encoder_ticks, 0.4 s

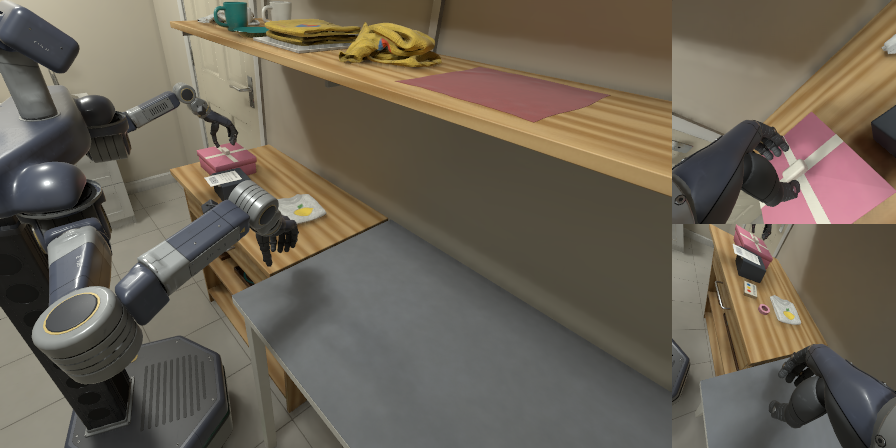R joints 71 93 -81 104 113 -65 -30, 439 -210 949, 0 0 -100, 48 87 0, 35, tips 15 21 125, 21 72 125, 4 72 125, -13 72 122, -28 74 109. L joints 99 77 -70 86 78 -71 -6, 409 571 921, 1 1 -100, -98 -20 -1, 45, tips 15 -17 125, 21 -76 125, 4 -77 125, -12 -77 122, -28 -80 109. Torso joints 481. Base. Camera 335 -876 1495, 30 77 -57, 94 -34 4
2856,3106,1131,3235,3331,1306,1709,35,15,21,125,21,72,125,4,72,125,-13,72,122,-28,74,109,3176,2921,1253,3031,2939,1239,1976,45,15,-17,125,21,-76,125,4,-77,125,-12,-77,122,-28,-80,109,481,0,0,2048

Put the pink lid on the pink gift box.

2856,3106,1131,3235,3331,1306,1709,36,15,21,125,21,72,125,4,73,125,-13,73,122,-28,74,109,3248,2919,1366,3133,2967,1104,1988,45,15,-17,125,21,-76,125,4,-76,125,-12,-78,122,-28,-79,109,482,0,0,2048
